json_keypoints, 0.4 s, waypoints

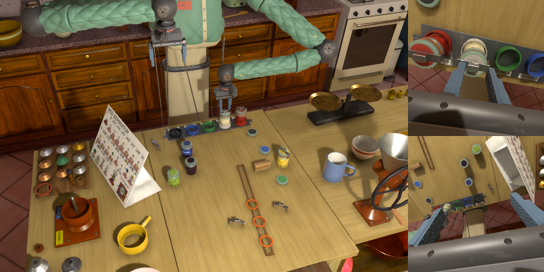R 612 -191 578, 0 0 -100, 0 -100 0, 110. L 357 114 126, 0 0 -100, 5 -100 0, 35. Base. Camera 1899 -335 1297, -74 16 -65, 22 98 0
{"right": {"points": [612.7, -190.9, 698.5, 612.5, -126.1, 578.4, 612.4, -256.1, 578.6]}, "left": {"points": [356.9, 114.4, 246.0, 358.0, 86.8, 126.0, 355.3, 142.1, 126.0]}, "base": [0.0, 0.0, 0.000]}

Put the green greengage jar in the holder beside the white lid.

{"right": {"points": [614.0, -191.8, 697.5, 613.7, -127.0, 577.4, 613.6, -257.0, 577.6]}, "left": {"points": [430.6, 46.6, 255.6, 423.1, 0.2, 135.6, 437.1, 93.0, 135.6]}}
